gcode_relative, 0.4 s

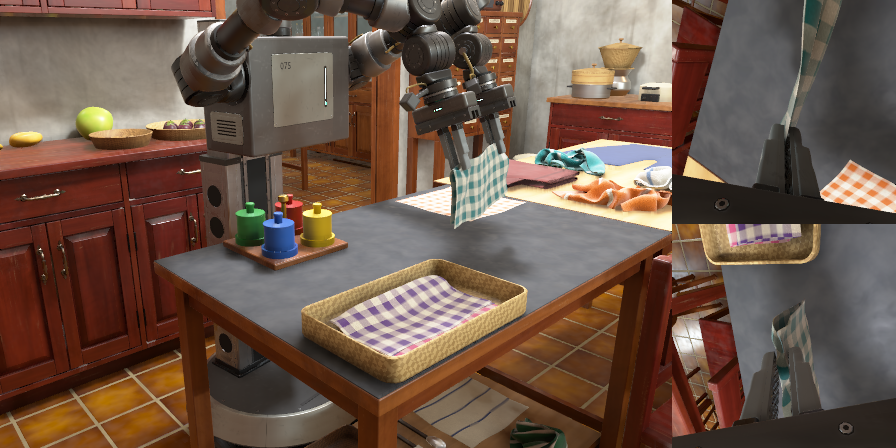R 629 -112 202, 35 3 -94, -94 -6 -35, 11. L 616 74 203, 35 3 -94, -94 -6 -35, 2. Base. Camera 1131 -1051 418, -62 72 -30, 76 65 -1

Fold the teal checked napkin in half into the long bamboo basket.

T1 G91 G1 X35.3 Y-7.5 Z1.1 A-0.2 B-2.5 C2.4 S7.7
T2 G91 G1 X28.0 Y-7.6 Z1.3 A-0.2 B-2.6 C2.4 S4.6
